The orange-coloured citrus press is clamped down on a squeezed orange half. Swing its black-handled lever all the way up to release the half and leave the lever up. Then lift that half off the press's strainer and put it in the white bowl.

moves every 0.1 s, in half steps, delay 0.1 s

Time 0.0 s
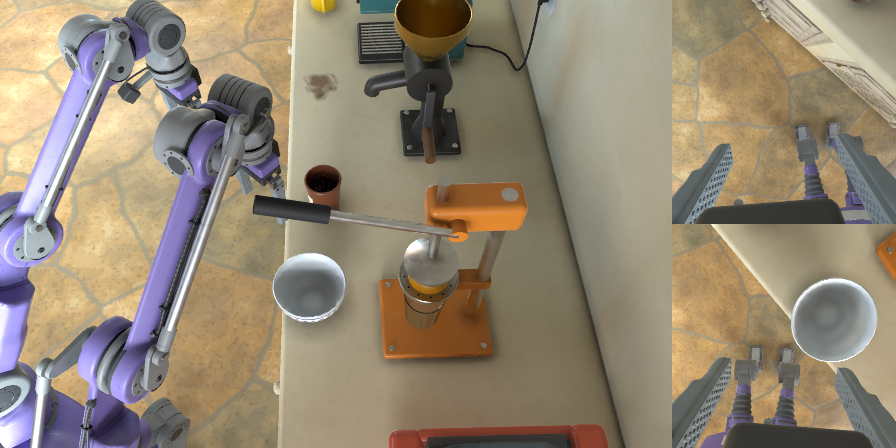C557 R461722396500600500572500430080e419706321 L425722437500600500572500430080e367708377

hold
R500494500e500494500 L500494500e500494500
R500482500e498478496 L500480500e496476495
R503466501e492444482 L501466502e479432477
R500448500e503454501 L503450501e500450500
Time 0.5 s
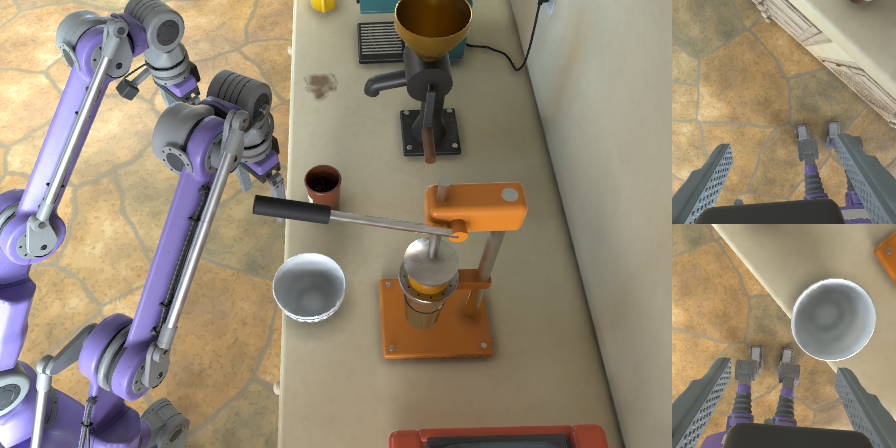C557 R461719396500600500572500430080e420706322 L425719437500600500572500430080e367708378

R503446503e504452505 L503446503e504452505
R502462505e496452491 L503462503500500500500e467408466
R502470504e490434472 L502468504e475426474
R499466498502500499500e488432473 L500464500e479432479
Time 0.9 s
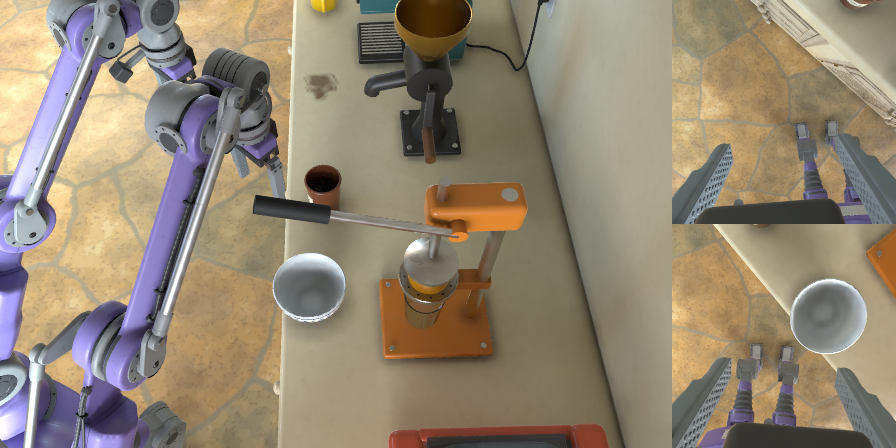C557 R462710396500600500572500430080e420697322 L425710437500600500572500430080e367698378

R503468503e490432472 L504468505e479432479
R502464505e488422468 L503466503e471416469
R501464502e488418468 L500466500e467410466
R499478498e485418461 L499476498e467414466
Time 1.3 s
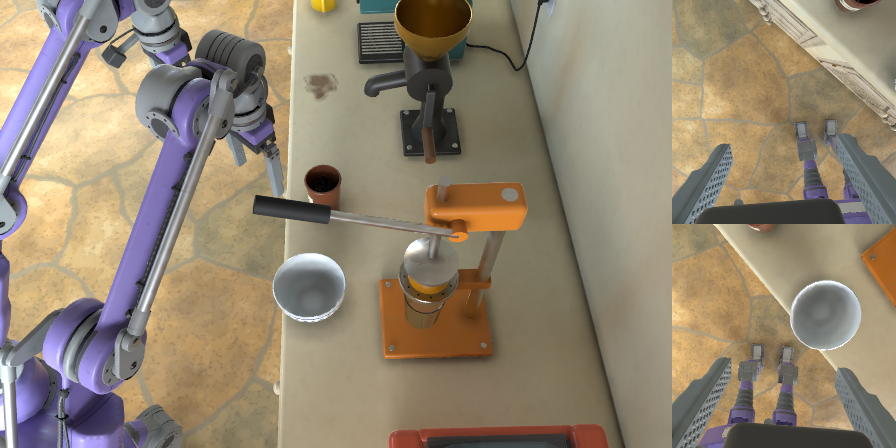C557 R462702396500600501572500430080e418684318 L426702438500600500572500430080e364684374

R497494497498500501500e487448471 L498494496e479446477
R497504497
L497504499
hold
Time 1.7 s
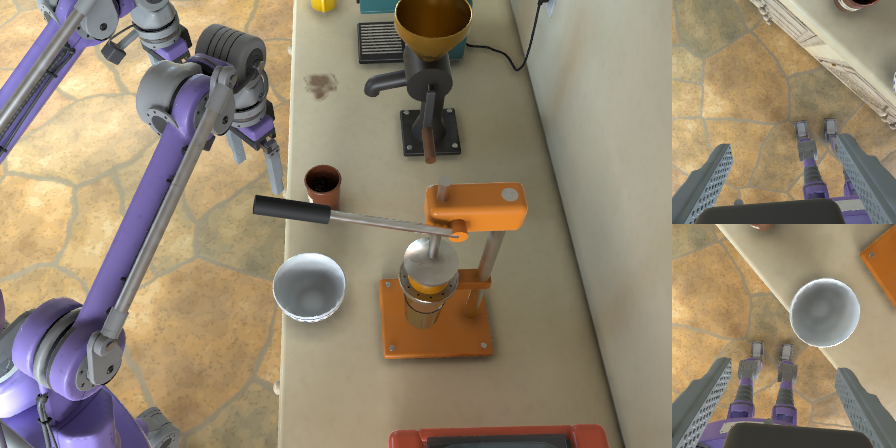C557 R462702396500600500572500430080e416672311 L426702438500600500572500430080e358672368

R500494500
hold
R506500504504502494500
R504498498507504486500
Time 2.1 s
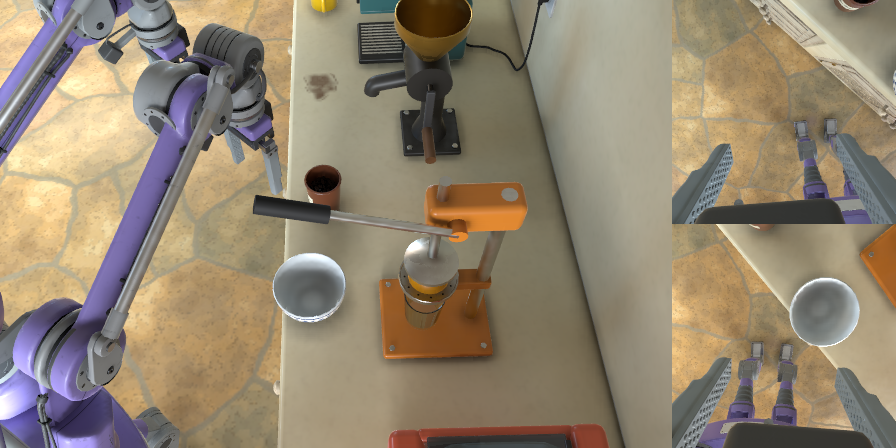C557 R462701396500600500571500430080e416673312 L425701437500600500572500430080e359673369

R502496495511506475500
R507494497513508470500
R511494500514508467500
R513496501516508467500
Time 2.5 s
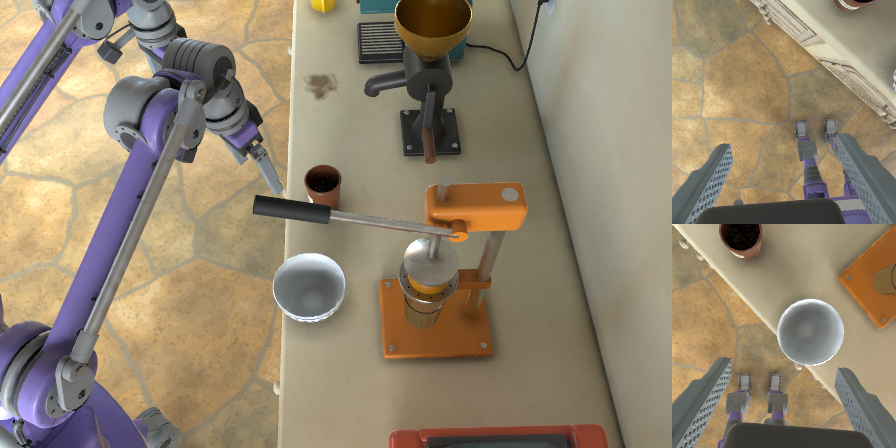C557 R463700395519598508567493426080e411669304 L425701437500600500572500430080e359673369

R510496498516508467500
R507492497515510465500
R509492496515510465500
R510492498516508467500
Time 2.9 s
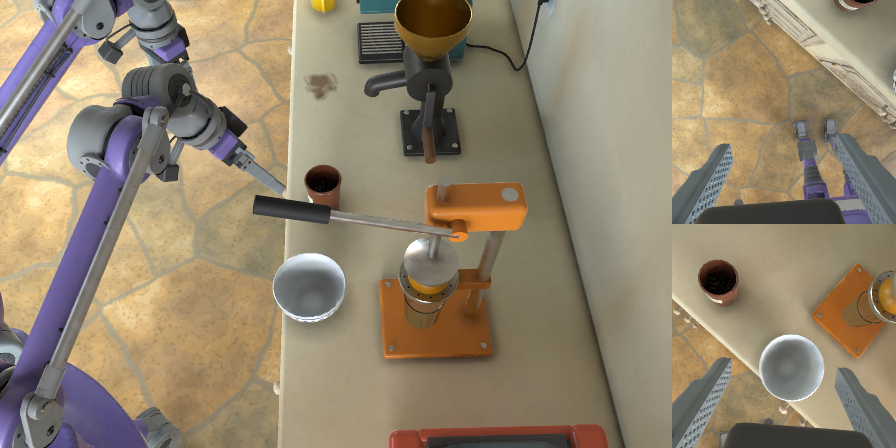C557 R465699395544588516559485421080e405666292 L425701437500600500572500430080e359673369

R510492498514508467500
R509492496514510467500
R507492497516510467500
R507490497515508465500
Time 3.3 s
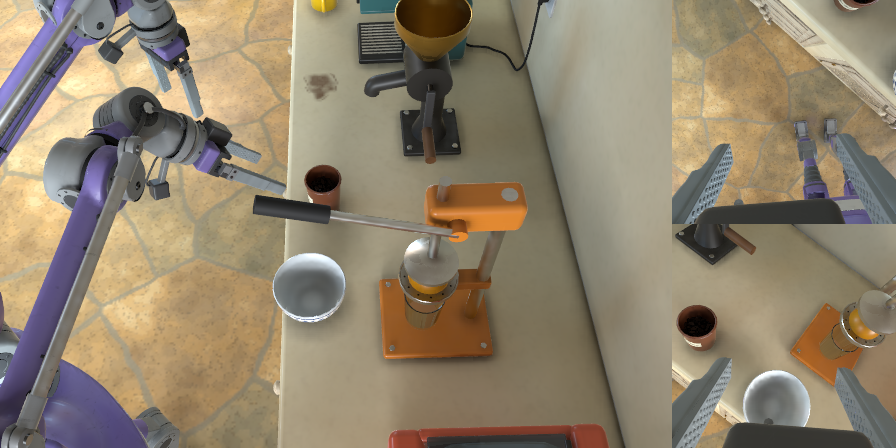C557 R467698394565573521549480415080e403666282 L425701437500600500572500430080e359673369

R508490494513508466500
R507490492514508467500
R507488490516510467500
R507486486516510467500
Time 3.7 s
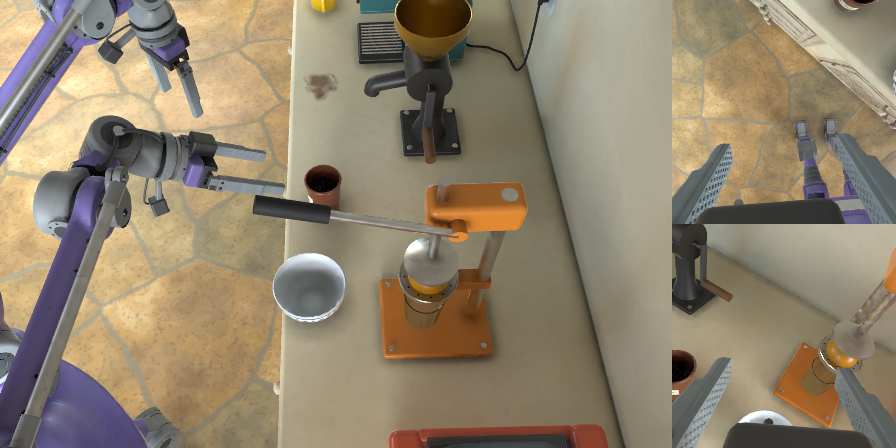C557 R469696393583552523539479410080e402666276 L425701437500600500572500430080e359673369

R507484481516508467500
R507484477513508466500
R508482470513510466500
R508480468516510467500
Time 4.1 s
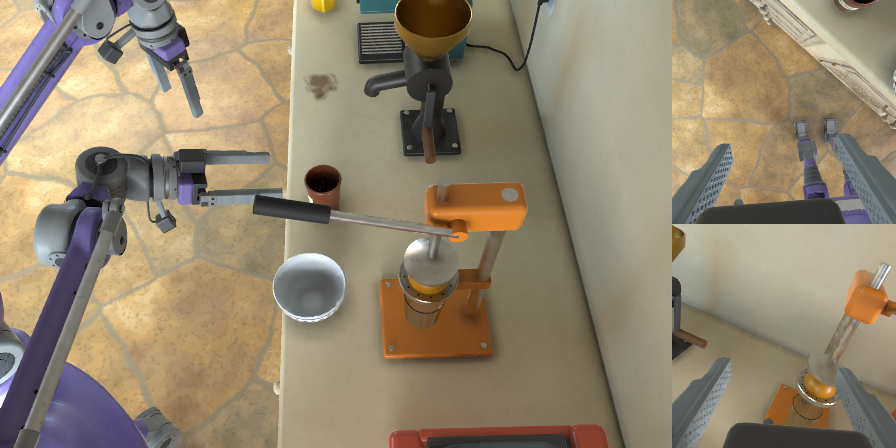C557 R470692388594526521527480406080e403667272 L425701437500600500572500430080e359673369

R507478462516508467500
R507476457514508467500
R507474453514510467500
R506474449515510465500
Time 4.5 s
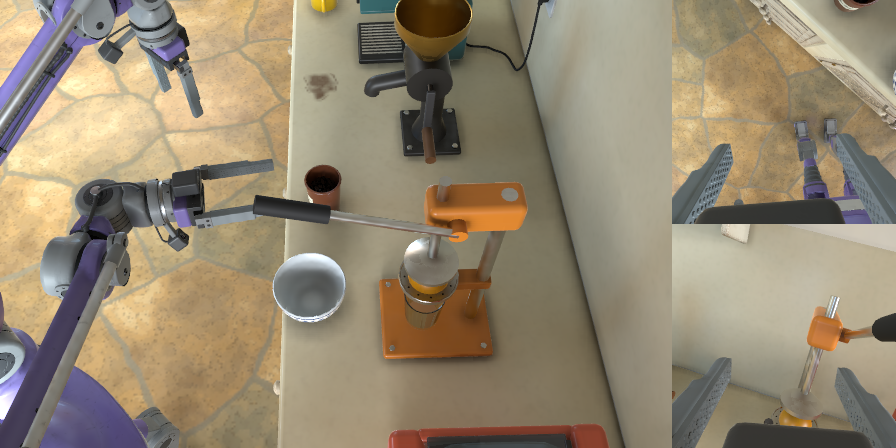C557 R472687380599500517517485403080e402667268 L425701437500600500572500430080e359673369

R505474447515510465500
R507472447516510467500
R516468447514510467500
R525464449514508467489
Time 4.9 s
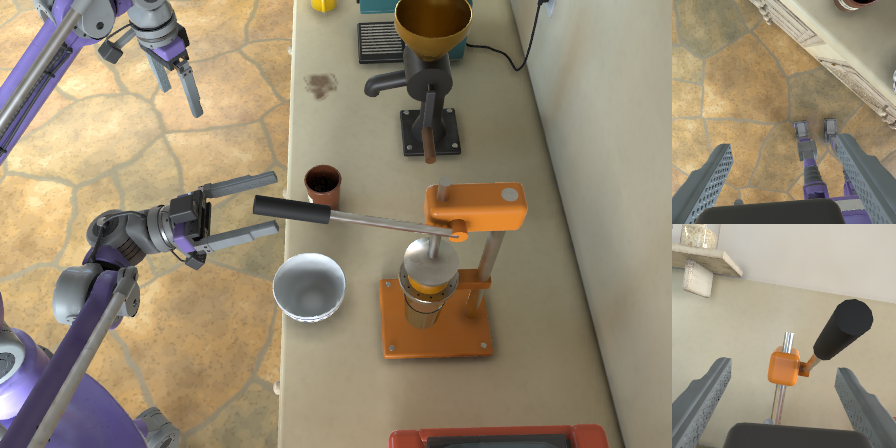C557 R473681369596474509507494400080e401668265 L425701437500600500572500430080e359673369

R546460462511506475500
R564458476508504483484
R565464488503504492500
R551474497501502497500
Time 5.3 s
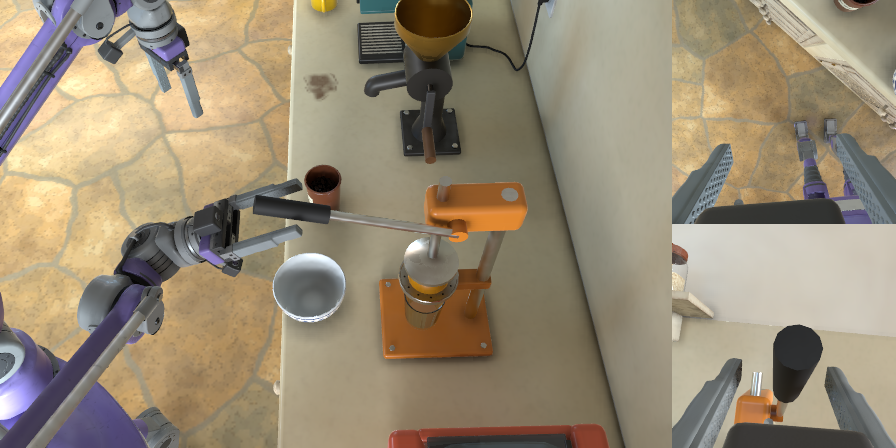C557 R484673361591458502502500400064e397668266 L425701437500600500572500430080e359673369

R529486500
hold
hold
hold
R501500502500500500460
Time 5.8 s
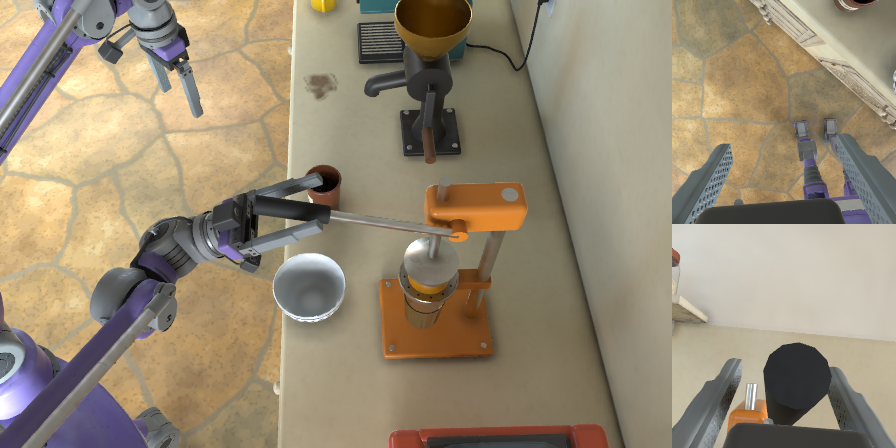C557 R489670361591458502502500400064e395667268 L425701437500600500572500430080e359673369

R501500502500500500460
R500500500500500500460
R500500500500500500460
R500500500500500500469
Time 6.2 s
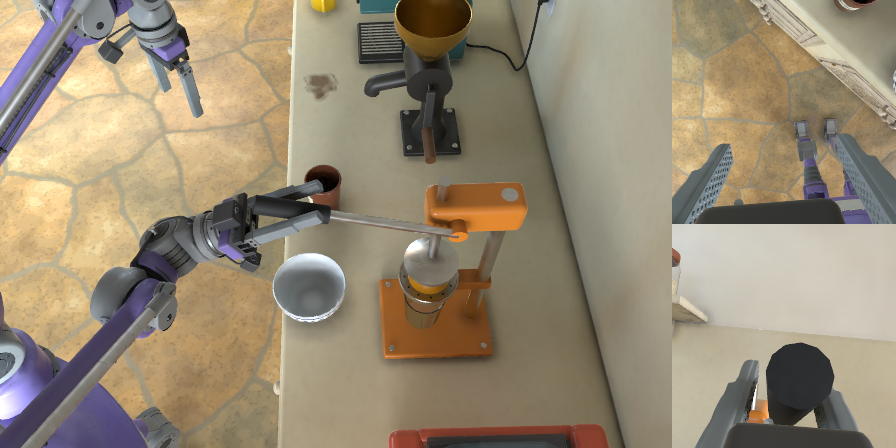C557 R489670361591458502502500400031e395667268 L425701437500600500572500430080e359673369

hold
hold
R509484505499500503500
R520464504499500507500
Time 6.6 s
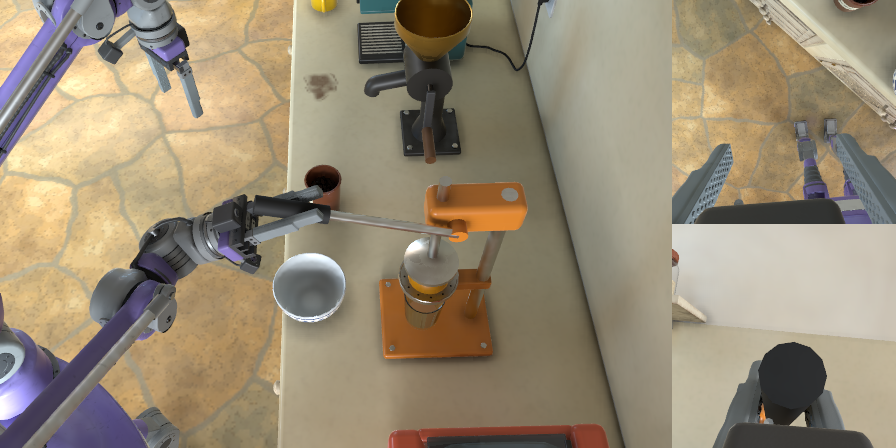C557 R489670360591458501502500400026e395667268 L425700437500600500572500430080e359673369

R537440503500500511500
R550422504500500511500
R564416506499498512500
R575420506499500512500
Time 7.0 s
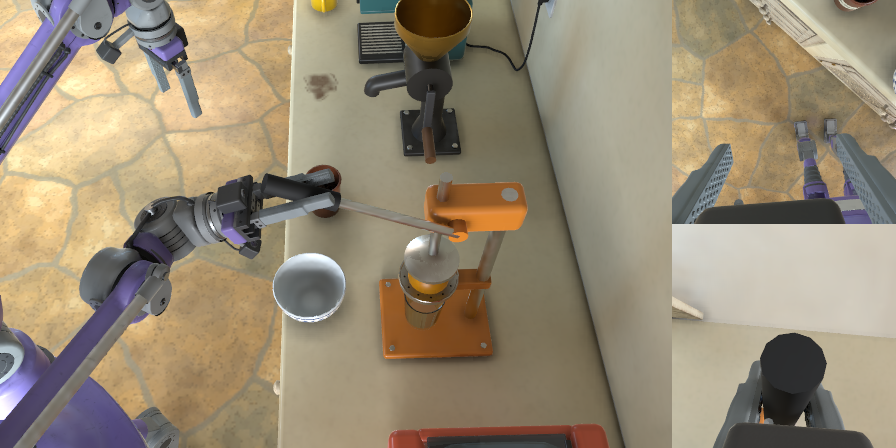C557 R495659360594466501501500400026e393668266 L425700437500600500572500430080e359673369

R582428507499498513500
R590434505499498513500
R597444507499498513500
R602452507501500513500
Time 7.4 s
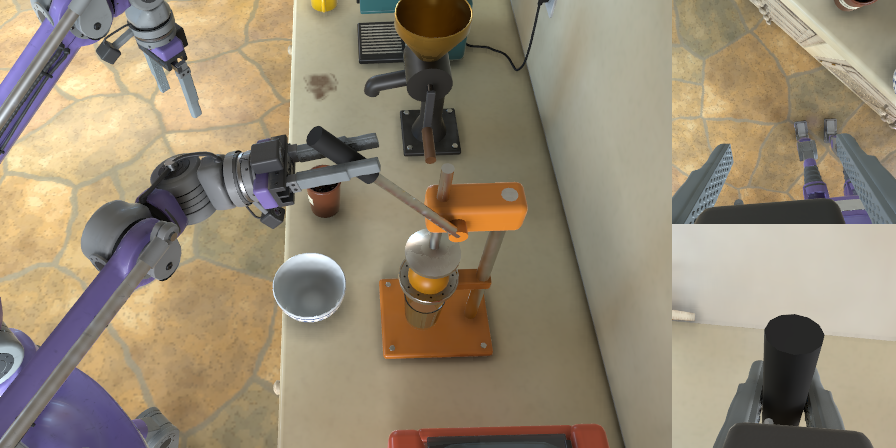C557 R510643361597478502502500400025e394667273 L425700437500600500572500430080e359673369

R606464507499500513500
R611474507499500513500
R613486506499500513500
R610496505500500511500
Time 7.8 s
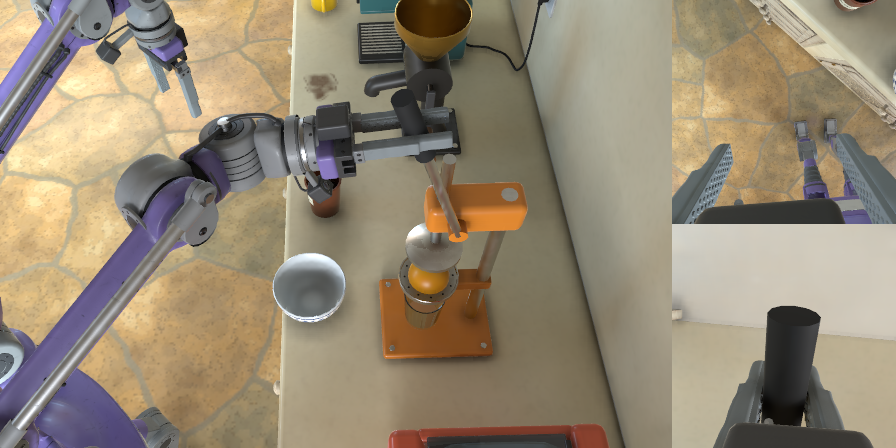C557 R531635361599489502502500400025e402666287 L425700437500600500572500430080e359673369

R593506506500500509500
R575510506501502506500
R555512506500500504500
R542512505499500503500
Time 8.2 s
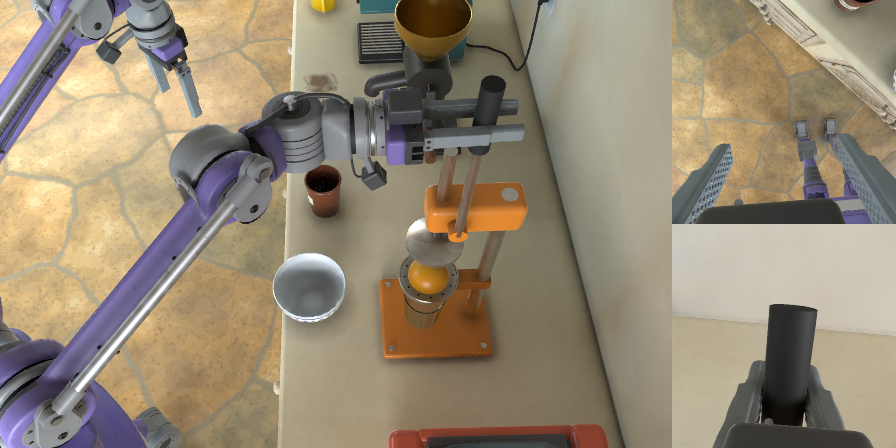C557 R548633361600498502502500400026e414668298 L425700437500600500572500430080e359673369

R526512504
R515510504
hold
hold
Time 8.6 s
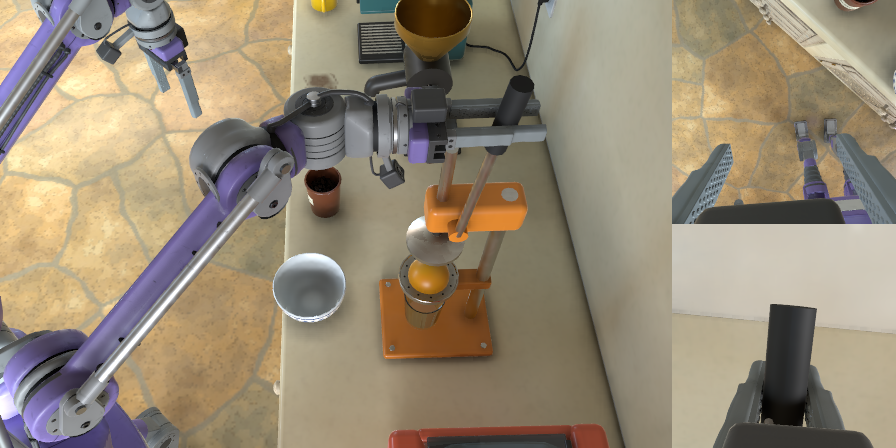C557 R553634361600501502502500400025e418670300 L425700437500600500572500430080e359673369

R518510505
R524512505
hold
R513510505
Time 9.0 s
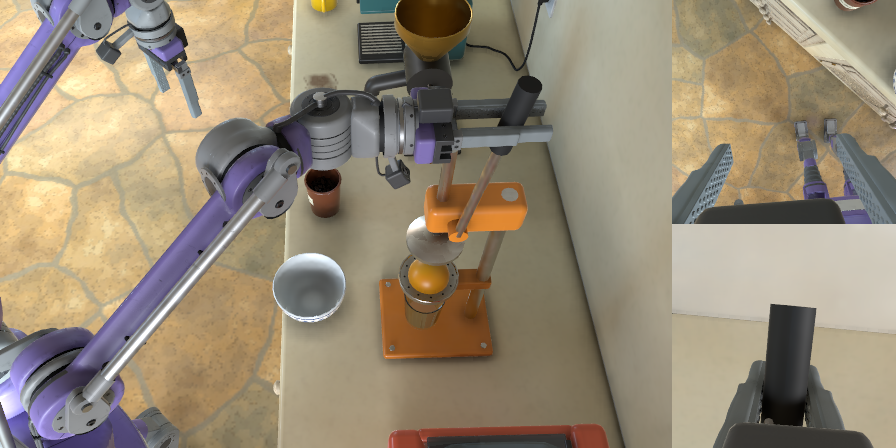C557 R555634361600501502502500400026e420670301 L425700437500600500572500430080e359673369

hold
hold
R505504502500500500500
hold
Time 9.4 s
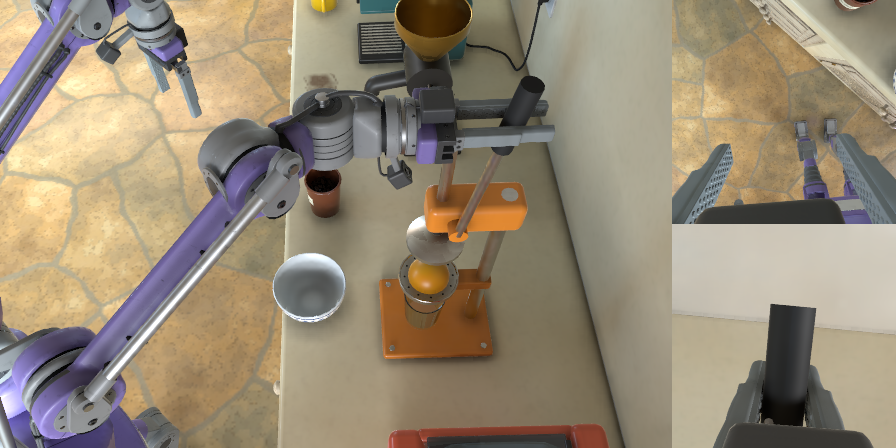C557 R555634361600500502502500400025e420671302 L425700437500600500572500430080e359673369

hold
hold
R503502501
hold
hold
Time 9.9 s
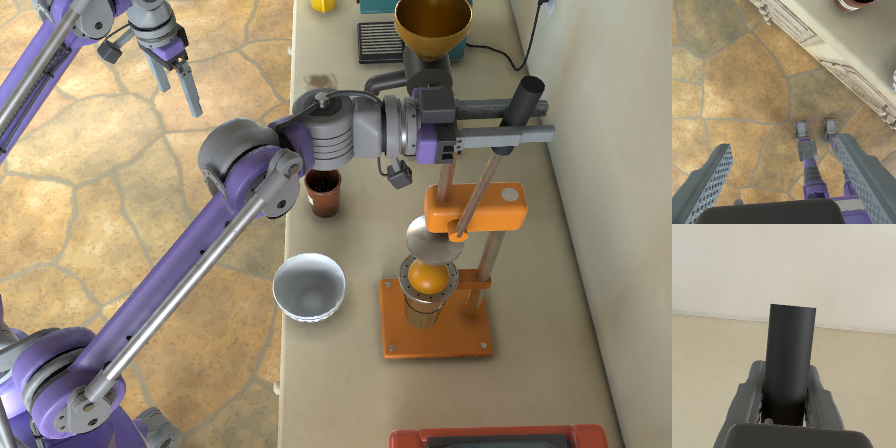C557 R555634361600500502502500400025e420670301 L425700437500600500572500430080e359673369

hold
R500500500
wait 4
R500500500500500500514
hold
